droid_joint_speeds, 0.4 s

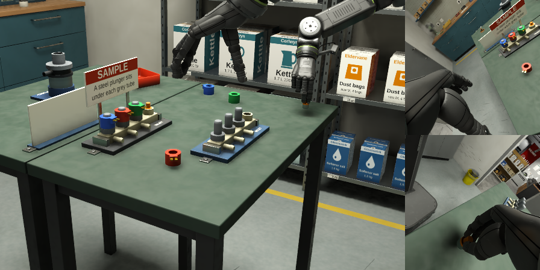R joints 75 72 -102 96 124 -56 -89, 414 -308 42, 0 0 -100, -7 100 0, 4, tips 12 31 104, 20 48 105, 5 47 105, -8 33 51, -18 33 46. L joints 125 76 -120 116 74 -62 45, 505 331 261, 0 0 -100, -100 0 0, 81, tips 13 10 103, 18 -89 104, 3 -90 105, -11 -90 102, -24 -88 86. Torso joints 789. Base. Camera 290 1024 447, 29 -88 -37, -95 -32 2

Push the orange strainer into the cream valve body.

[0.25, -0.31, -0.16, 0.20, -0.43, 0.57, 1.26, 1.00, 0.003, 0.011, -0.005, 0.001, -0.001, -0.001, -0.002, -0.003, -0.001, 0.000, 0.002, -0.007, -0.001, 0.000, -0.004, 0.00, 0.00, 0.00, 0.00, 0.00, 0.00, 0.00, 0.00, 0.000, 0.000, 0.000, 0.000, 0.000, 0.000, 0.000, 0.000, 0.000, 0.000, 0.000, 0.000, 0.000, 0.000, 0.000, 0.002, 0.000, 0.000, 0.000]
